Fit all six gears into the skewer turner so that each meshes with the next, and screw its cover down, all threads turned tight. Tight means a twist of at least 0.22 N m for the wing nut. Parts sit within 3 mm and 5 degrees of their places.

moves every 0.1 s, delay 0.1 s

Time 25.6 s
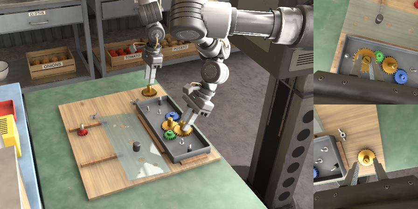C534 R491680563488599494460500592038e486580618 L521676476454587480460500592019e520575461

R501509500 L501511500501499500500
R501518500 L501523499501498499500
R500523500 L501526499501498499500
R500523500 L500520500
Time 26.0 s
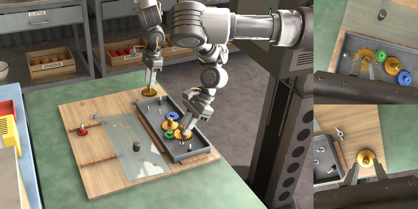C534 R491686563488599494460500592038e486585617 L521684476456587480458499591019e520582460

R500519500500500501500 L501516500500499500500
R501514500 L501514499
R500507500 L501509499
hold
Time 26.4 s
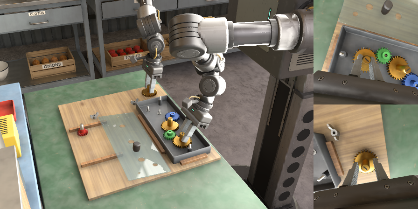C534 R491692563487599495460500592038e486590617 L521690476456587480457499590019e520587459

R500500500
hold
R500500499500500500462 L501501499500500499519
hold
hold
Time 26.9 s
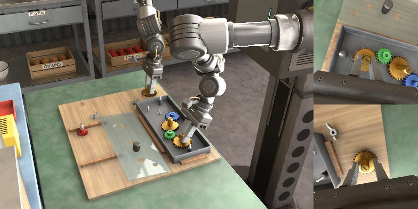C534 R491692563487599494460500592038e486590617 L521690476456587480457499590019e520588459

L500500499500500500500
hold
hold
R500497500 L500498500
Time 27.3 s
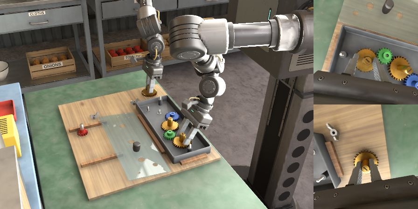C534 R491692563487599495460500592020e486590617 L521690475456587480457500590038e520588459

R500486500 L500488500
R500473499 L500477500501499500500
R502463497e498470498 L495469499505492501500
R504459491 L489469497510483501508
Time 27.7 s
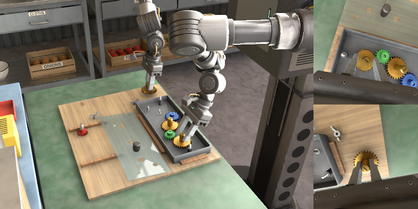C534 R491687563487599494460500592020e486586617 L521685475456588480457499590038e520583459

R507470473 L482481494516471501500e504476465
R511488456 L476495493520462502500
R513498446 L472501492522455502500
R514502446 L473503492522453502500
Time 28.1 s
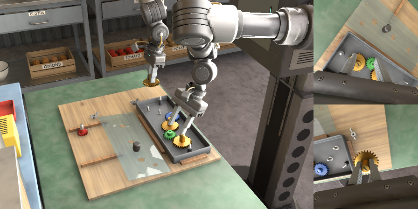C534 R494675550487599495460500592020e480577598 L513677474463591483421479558046e522574441

R515503446e495502432 L474502493521451502500
R515503449e500501437 L475502493519452502500
R513501457 L474502493518450501500
R509500468 L474502493516450500500e504508487
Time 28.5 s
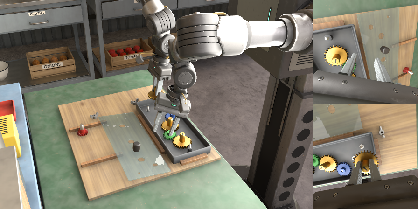C534 R500677530487599495460499592020e479578577 L503678471470595487405469494046e524577431

R505500482 L473502494515450500500
L474502494514451499500
L475502494513451499500
L475501493511453499500
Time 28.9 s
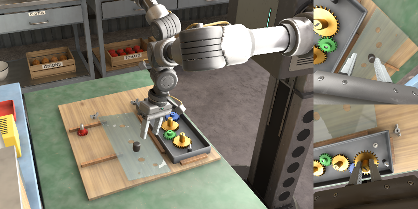C534 R502677521487599495460500592020e480579568 L490679467481598491443482420046e526583426

L479502494509460498500e499510503
L485502495507470498500e499506503
L492500498503485500500
L498499500501495500500
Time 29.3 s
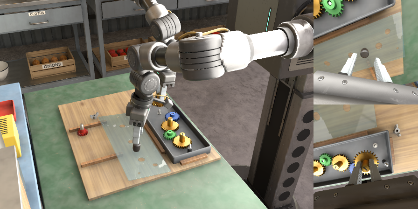C534 R502677521487599494460500592020e480579568 L482680465488599495491494401046e526586427

hold
hold
R500511501500505501500
R499521502499510501500 L500500500
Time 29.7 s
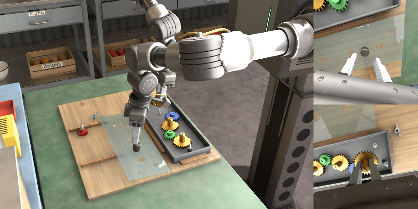C534 R502677522487599494460500592020e480579568 L482679465488599495493494400046e526586427

R500524502499508501500
R500520501500504500500
R500516500
R500513501
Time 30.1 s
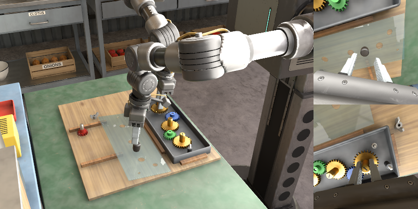C534 R502687522486599495470500595020e480587567 L482679465488599495492494400046e526586427

R500508500500500501500
L500500500
hold
hold
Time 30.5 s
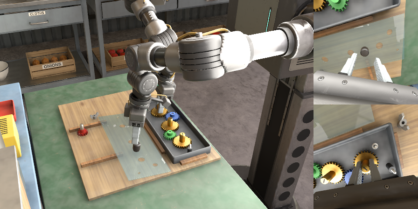C534 R502690522485599496470500595020e481590567 L482679465488599495492494401046e526586427

R500500500500500500518
hold
hold
hold
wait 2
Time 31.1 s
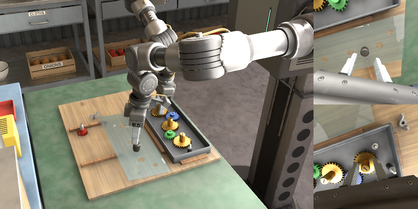C534 R502691522485599496470500595038e481590567 L482679465488599495492494401046e526586427

R501493500 L502497496500506498500
R501482500 L506491490501517495500
R497471499 L509487485501524492500
R492464496499500501500 L510486484502526491500
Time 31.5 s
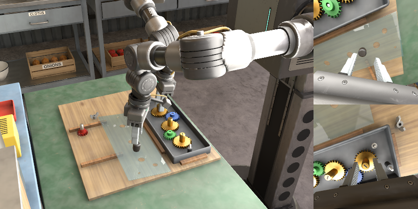C534 R502686522485599495470500595038e480588567 L483677463492600497476495403046e526585425

R480469491499499502500e500471503 L507489488502520493500
R464485486499499503500e500482504 L503494494501510497500
R453498481498498504500 L501499499
R450503479498498505500
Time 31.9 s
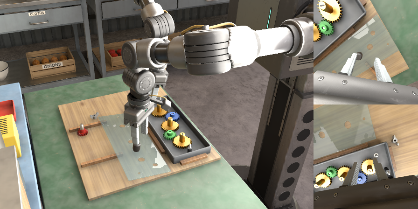C534 R491676517482598494469500595038e480577568 L486674458500600500454500411046e528580422

R450503479498498506500
R450502478497498506500
R449502478497497506500
R450503478498497506500e502504487
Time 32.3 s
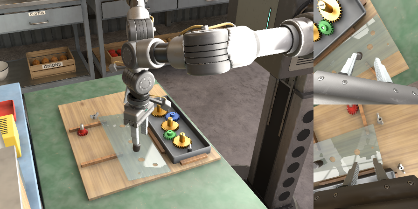C534 R467677507474596489465501594038e480580567 L486674458500600500455499411046e528580422

R450504478498498506500
R449503478498498506500
R450503479498498506500
R450502478497498506500
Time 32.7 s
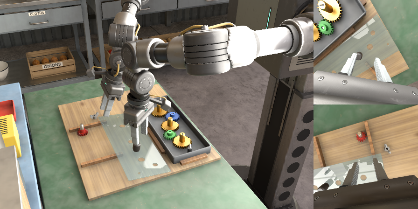C534 R445678498467593486462500593038e482583560 L486674458500600500455499411046e528580422

R456503481498498506500
R465502485499498505500
R477501490499499504500
R490501496499500502500
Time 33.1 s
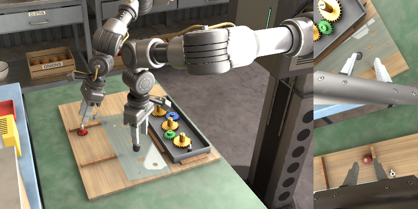C534 R431679492462591484460500592038e484587552 L486674459500600500455499411046e528580422

hold
hold
hold
hold
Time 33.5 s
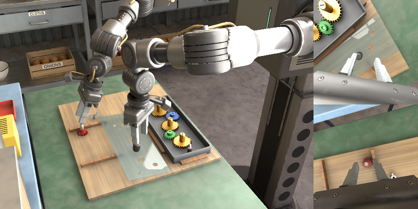C534 R430679492461591483460500592038e484588551 L486674459500600500455499411046e528580422

R501508499 L496506507499489503500
R501516500 L492512514498478507500
R501522500 L491514518498474509500
R500522501 L491512516499475509500e495512512
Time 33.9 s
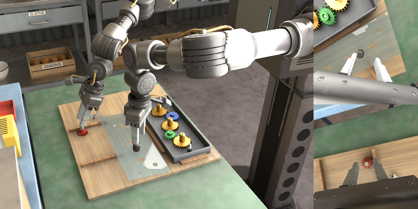C534 R430683492461591483460500592038e485590550 L484677462494600497474495404046e527583424

R501518500 L495507510500485506500
R500513499 L499502503500495502500
R500507499
L500500500500500500500
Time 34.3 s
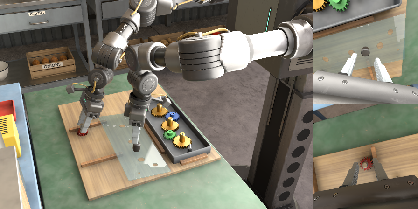C534 R430691492461591483460500592038e486596549 L482679466488599495492494401046e526586427

hold
hold
hold
hold
R500500500500500500463
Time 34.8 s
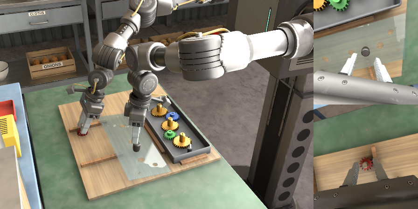C534 R430691492461591483460500592038e486597548 L482679466488599495492494400046e526586427

hold
hold
hold
hold
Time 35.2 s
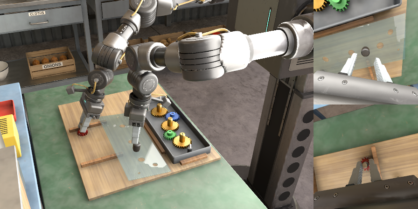C534 R430691492461591483460500592019e486597548 L482679466488599495492494401046e526586427

hold
R501493500
R501482500
R500470500
R501462500e495469507
R509463506
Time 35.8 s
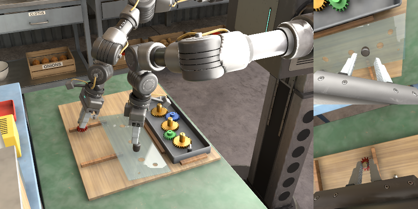C534 R430682492461590483460500592019e484588551 L482679466488599495492494401046e526586427

R524474514
R536488521
R542497525
R544501527
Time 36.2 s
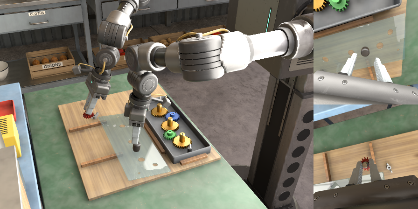C534 R439673497461590483460500592019e482580560 L482679466488599495492494400046e526586427

R545503526e496493523
R546504526
R546504526
R545504527
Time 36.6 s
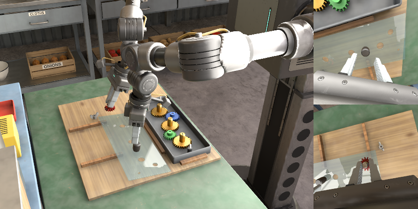C534 R457673508461590483460500592019e480577571 L482680466488599495492494401046e526587427

R544504527
R545504527e500499505
R545504526e500499497
R540503522
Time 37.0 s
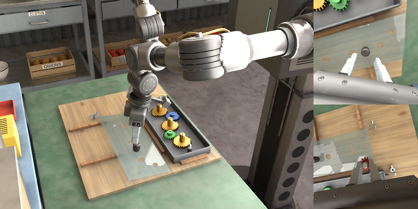C534 R476675519461590483460500592019e479577576 L482679466488599495492494401046e526586427

R532503518
R520502512
hold
R502501501
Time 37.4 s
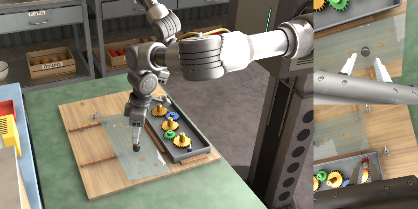C534 R489676527461590483460500592019e479578574 L482679466488599495492494401046e526586427

hold
hold
R500511500500499500500 L501508500
R500522500500498500500 L501517500501500499500
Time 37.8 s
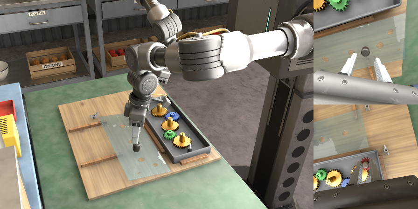C534 R490676527461591483460500592019e480578573 L482679466488599495492494401046e526586427

R499525500 L500524500
R499521500 L499523500
R500518500 L500519500
R501515501 L501514500500500500500
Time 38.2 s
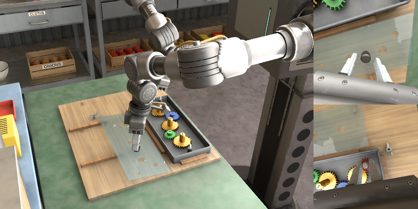C534 R490685527462591482459500591019e479587575 L482688466489599496492495400046e526593428

R500508501 L501508500
R500503501500499500500
hold
R500501500500500500500
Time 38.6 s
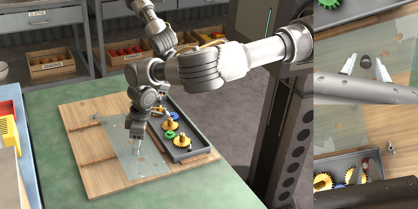C534 R490689527461590482458500591019e480591577 L482692466489599496492495400046e526595429

hold
hold
R500501500500500500519 L500500500500500500460
L500500500500500500460
L500500500500500500460
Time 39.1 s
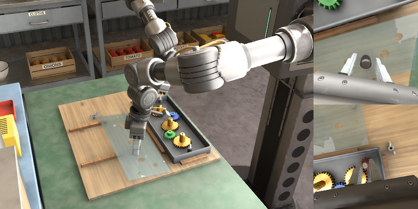C534 R490689527461590482458500591023e480591577 L482692466489599496492495400042e526595429

L500500500500500500472
R500497500
R500488500e498486497
R499477500
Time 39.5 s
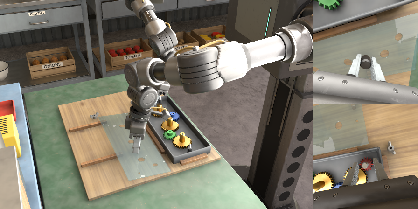C534 R490688527461590482458500591038e479589576 L482692466489599496492495400025e526595429

R493469501502499498500
R485468502503498496478
R470478504505497494500
R458491505506495491500 L500498500
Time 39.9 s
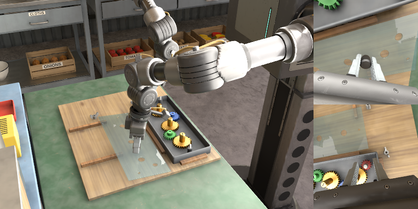C534 R487677527464592483457499590038e479579579 L482692466489599496492495400025e526595429

R452497505507494489500 L499488500501500498500
R452498505506493489500e501492510 L499477500502500495500
R452497505506493490500 L499468501503500494500
R453498506506493490500 L501466502503503494500
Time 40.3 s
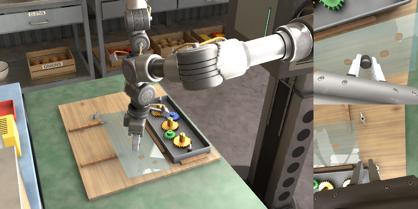C534 R468675530479597490449498586016e479575588 L482687466493600497492496400025e525592429

R454498506506493490500 L505473508502517495500e496478504
R454498505506493490500 L508484516501531497500e496480508
R462498504505495492500 L511494520500538498500
R472498503503497494500 L511498521500539499500
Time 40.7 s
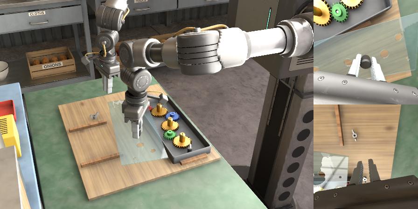C534 R448674532494600497440499580016e479575580 L484677469499600500469500405025e524584431

R486499502502498497500 L511500520500539500500
R495499501 L512500520501539500500
L512499520501539500500e497489510
L511499520501539500500
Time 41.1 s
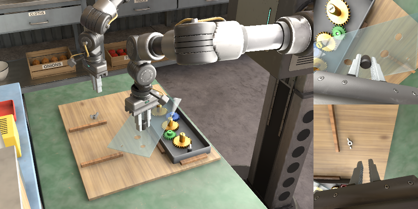C534 R440674533501600500438500578016e480576572 L488677477500600499422500438025e523581436

L511500521501539500500
L512501520501539500500
L511499520500539500500
L511499520500538500500e498490519
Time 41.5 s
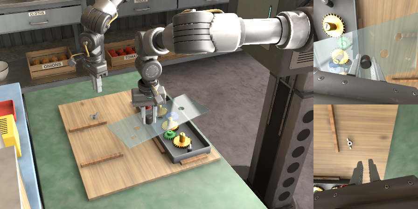C534 R440674533500600500438500578016e480576572 L493677486500600500400500492025e522577441

L511500520500539500500e498490521
L512500520501540499500e499489518
L511499520501538499500e499492520
L512500520500539500500e499496519
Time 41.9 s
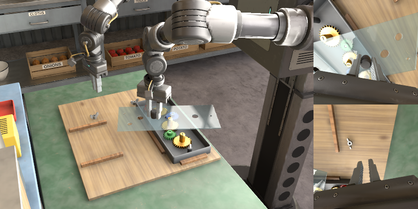C534 R440673533500600500438500578016e480576572 L497677494500600500412500548025e521573449

L511499520500539500500e499500515
L511499520500539499500e499503514
L511500520500539499500e499506513
L511500520500538500500e499504513
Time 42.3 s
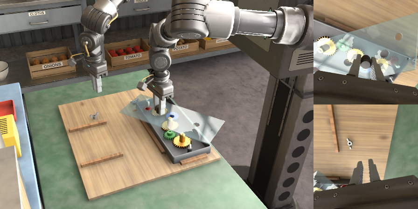C534 R440674533500600500438500578016e480576572 L503678504500600500460500592025e520573458

L510500517500534500500e499505510
L509499514500527500500e500503510
L505500508500516499500e500503505
Le500501501
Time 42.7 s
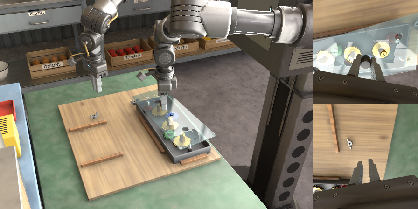C534 R440674533500600500438500578016e480576572 L506678510500600500502500600025e520574461

hold
hold
hold
L501499500499501501500
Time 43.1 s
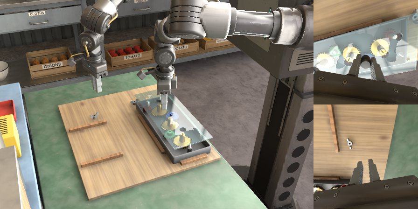C534 R440674533500600500438500578016e480576572 L507678511501600500507500600025e520575461

R501501493498500503500 L501502499
R501503479494500507500 L501508498499501500500
R501504469491500510500 L501512498
R501504465491500511500 L500512499500501500500
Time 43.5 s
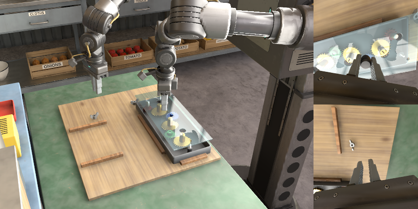C534 R440675527494600495438500578016e479577574 L507681510500600500508500600025e520577462

R501503473493500509500 L500511500e499514498
R501501487 L501511500e499518497
L501509500
hold
